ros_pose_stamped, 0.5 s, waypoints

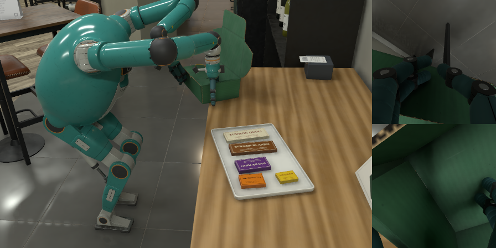R 547 -111 800, 4 -4 -100, 0 100 -4, 115, tips 0 -64 145, 12 71 145, -12 65 146. L 390 18 813, 33 15 -93, -63 77 -10, 7, tips 0 13 146, 12 -11 146, -12 -11 146. Base. Camera 615 -1523 1487, -12 86 -50, 99 11 -3
right_pose: {position: {x: 0.5474, y: -0.1108, z: 0.7996}, orientation: {x: 0.000, y: 1.000, z: -0.019, w: 0.022}}
right_gripper: {position: 0.1151}
right_thumb: {thumb_x: 0.0000, thumb_y: -0.0644, thumb_z: 0.1454}
right_index: {index_x: 0.0115, index_y: 0.0711, index_z: 0.1451}
right_middle: {middle_x: -0.0115, middle_y: 0.0646, middle_z: 0.1456}
left_pose: {position: {x: 0.3895, y: 0.0181, z: 0.8129}, orientation: {x: -0.337, y: 0.923, z: 0.012, w: 0.184}}
left_gripper: {position: 0.0071}
left_thumb: {thumb_x: 0.0000, thumb_y: 0.0128, thumb_z: 0.1455}
left_index: {index_x: 0.0115, index_y: -0.0114, index_z: 0.1462}
left_middle: {middle_x: -0.0115, middle_y: -0.0113, middle_z: 0.1463}
base: {forward: 0.0000, left: 0.0000, turn_left: 0.000}

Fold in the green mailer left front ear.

right_pose: {position: {x: 0.5605, y: -0.1115, z: 0.7939}, orientation: {x: 0.000, y: 0.999, z: -0.034, w: 0.022}}
right_gripper: {position: 0.0995}
right_thumb: {thumb_x: 0.0000, thumb_y: -0.0650, thumb_z: 0.1455}
right_index: {index_x: 0.0115, index_y: 0.0633, index_z: 0.1469}
right_middle: {middle_x: -0.0115, middle_y: 0.0631, middle_z: 0.1470}
left_pose: {position: {x: 0.4203, y: 0.0407, z: 0.8125}, orientation: {x: -0.263, y: 0.947, z: -0.003, w: 0.185}}
left_gripper: {position: 0.0075}
left_thumb: {thumb_x: 0.0000, thumb_y: 0.0136, thumb_z: 0.1452}
left_index: {index_x: 0.0115, index_y: -0.0125, index_z: 0.1461}
left_middle: {middle_x: -0.0115, middle_y: -0.0119, middle_z: 0.1460}
base: {forward: -0.0002, left: -0.0001, turn_left: 0.000}
